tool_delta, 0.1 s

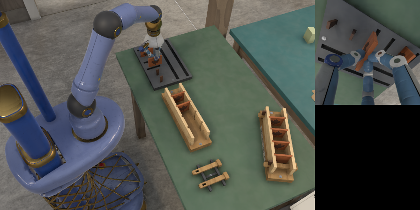R -28 1041 1064, 0 100 1, -36 -1 93, 4, tips 0 -13 147, 6 5 145, -6 6 144. Base. Camera 1153, -1 81 59, 100 1 0

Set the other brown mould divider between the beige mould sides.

R497449476500500500496t500517491i493487493m506488494 B500500500
